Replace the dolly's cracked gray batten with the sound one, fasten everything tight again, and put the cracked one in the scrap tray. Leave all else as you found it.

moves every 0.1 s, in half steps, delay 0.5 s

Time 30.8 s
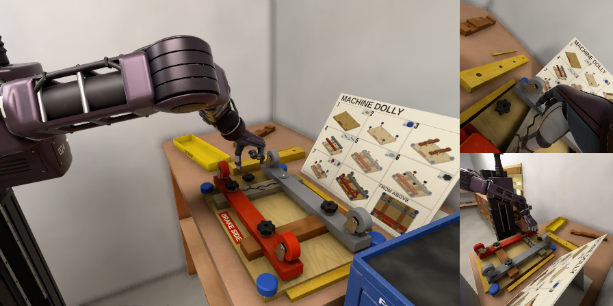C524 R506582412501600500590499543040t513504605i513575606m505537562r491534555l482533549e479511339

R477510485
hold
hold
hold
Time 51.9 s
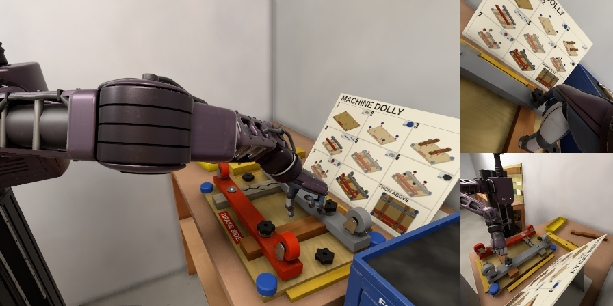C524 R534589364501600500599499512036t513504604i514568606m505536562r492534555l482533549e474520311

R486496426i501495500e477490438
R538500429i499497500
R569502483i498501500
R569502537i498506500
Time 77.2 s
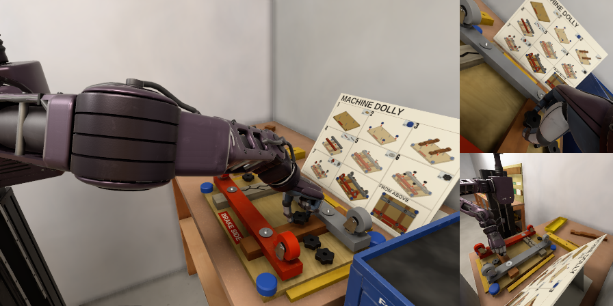C524 R529591364499600500593501536020t513516604i512559605m505538553r491536547l482535543e471519304

Rt500507499i501493499
R498496501t500501500i500499500
R498494501t500498500i500502500
R498494501t500496500i500504500
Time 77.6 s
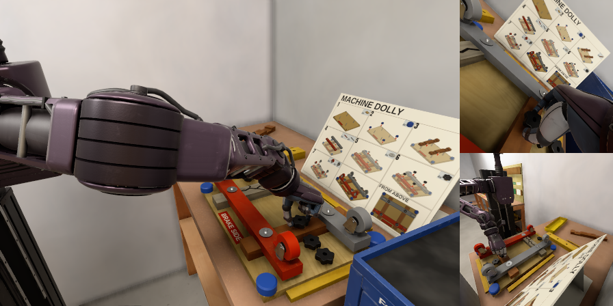C524 R529593364500600500593500536020t513516604i512559605m505538553r491536547l482535543e472521305

R496484501t500490500i500512500m500499502r500500501l500500501
R493470503t500486500i500516500m500499506r501497503l500499503
R480458510502498499500t500491500i500512500m500498506r500498505l500499502
R458458519504494500500m500500506r500499503l501499504
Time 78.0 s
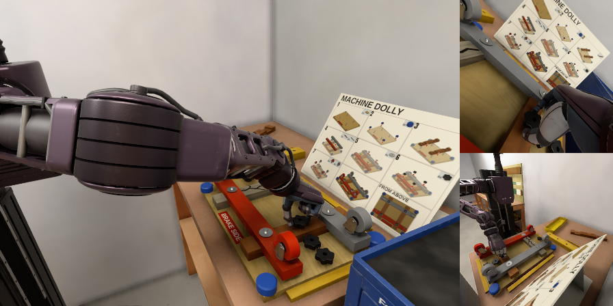C524 R529593364500600500593500536022t513515604i512560606m505538553r491536547l482535543e472521305

R432468534507490501500m500500504r500500502l500500503
R407482543510486504500i501500500r500500502e487494479
R395496550512482504500l500500501e489498483
R396504548512482504500m500500501r500500502l500500501
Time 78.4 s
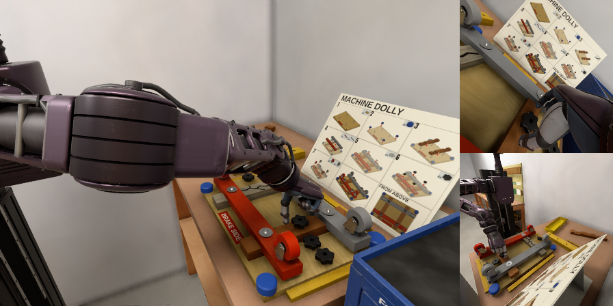C524 R528590364500600500593500536036t513506605i512572606m505537555r491535548l482535544e471520304

R415514540510486504500r500500502
R442520527508492503500
R471522514r500500502l501499501
R488514507r500500501
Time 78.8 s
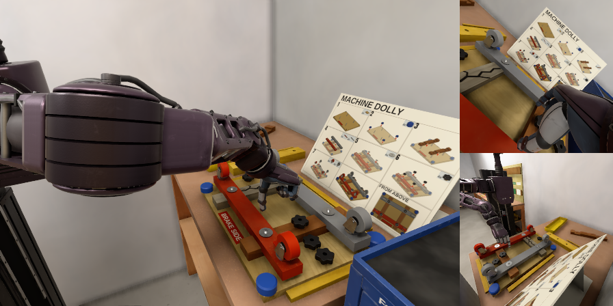C524 R518584369499600504591499541042t513502604i512577606m505536561r492534552l481534548e469518300

R497504503
hold
hold
hold
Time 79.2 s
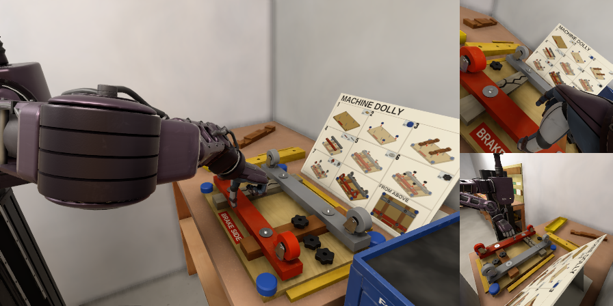C524 R502586377496599511587498549042t513502604i513577606m505536562r492534554l481534549e468520299

Rt500497500i501504500m499501510r500499504l500500501
Rt500493500i503508500m499508527r499501521l501498512
Rt500490499i504510499m498532539r497522542l499508532
Rt500491498i504508498m499550530r498550541l496535538
Rt500495499i502504499m499537515r499549523l492551523
Rm500521501r500535503l495542504
